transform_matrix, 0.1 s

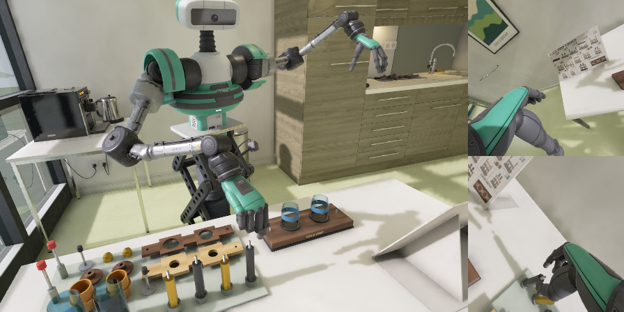R 564 -263 905, -1 0 -100, 100 2 -1, 18, tips 15 23 124, 16 69 125, 6 44 74, -10 40 66, -21 39 59. L 410 489 1205, 0 0 -100, -100 1 0, 96, tips 15 12 123, 21 -106 124, 4 -106 125, -13 -107 122, -28 -104 102. Base. Camera 952 -597 1309, -74 55 -38, 62 79 -5
right matrix: -0.017 1.000 -0.008 0.564 1.000 0.017 -0.001 -0.263 -0.001 -0.008 -1.000 0.905; gripper: 0.018; thumb: 0.015 0.023 0.124; index: 0.016 0.069 0.125; middle: 0.006 0.044 0.074; ring: -0.010 0.040 0.066; little: -0.021 0.039 0.059
left matrix: -0.008 -1.000 -0.005 0.410 -1.000 0.008 0.000 0.489 0.000 0.005 -1.000 1.205; gripper: 0.096; thumb: 0.015 0.012 0.123; index: 0.021 -0.106 0.124; middle: 0.004 -0.106 0.125; ring: -0.013 -0.107 0.122; little: -0.028 -0.104 0.102
base: 0.000 0.000 0.000

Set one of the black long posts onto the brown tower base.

right matrix: -0.043 0.999 -0.008 0.569 0.999 0.043 -0.001 -0.277 -0.001 -0.008 -1.000 0.908; gripper: 0.020; thumb: 0.015 0.022 0.125; index: 0.015 0.071 0.126; ring: -0.010 0.041 0.066; little: -0.021 0.039 0.060
